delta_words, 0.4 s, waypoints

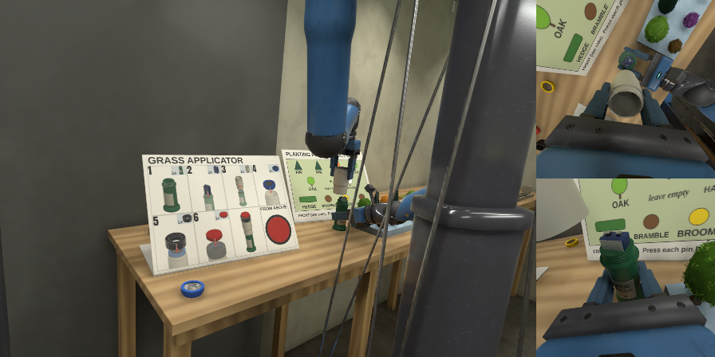R 290 322 1118, -61 31 73, 77 0 64, 43. L 269 161 1077, 4 99 9, 78 3 -63, 53. Base. Camera 372, 1 18 98, 100 -7 0

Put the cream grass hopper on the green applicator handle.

R right 0 close 9 L right 7 up 2 away 15 ccw 1 close 10 B500500500
